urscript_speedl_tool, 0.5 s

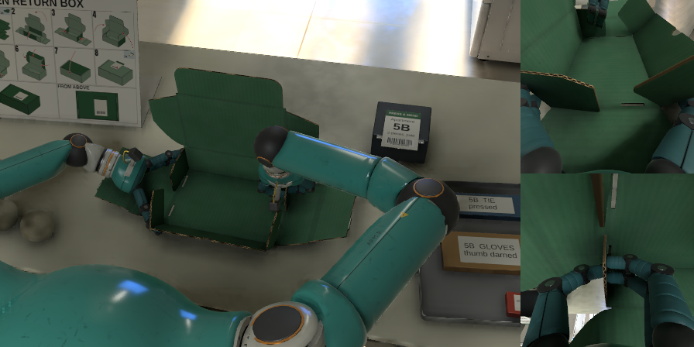R -4 1024 854, 8 94 34, -98 2 18, 0, tips 0 -10 129, 12 5 131, -12 5 130. L -236 1041 875, 89 41 -20, -27 10 -96, 126, tips 0 101 126, 12 -101 130, -12 -97 132. Base. Camera 1061, -4 75 66, 100 6 0

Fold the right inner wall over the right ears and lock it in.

speedl(in_tool([0.000, 0.000, 0.000, 0.00, 0.00, 0.00]), a=5) # right
rq_move(255) # right
set_thumb([0.000, 0.000, 0.000]) # right
set_index([0.000, 0.000, 0.000]) # right
set_middle([0.000, 0.000, 0.000]) # right
speedl(in_tool([0.007, -0.006, -0.001, -0.02, 0.00, -0.04]), a=5) # left
rq_move(0) # left
set_thumb([0.000, -0.032, 0.017]) # left
set_index([0.000, 0.031, 0.014]) # left
set_middle([0.000, 0.034, 0.016]) # left
set_base([0.000, 0.000, 0.000])
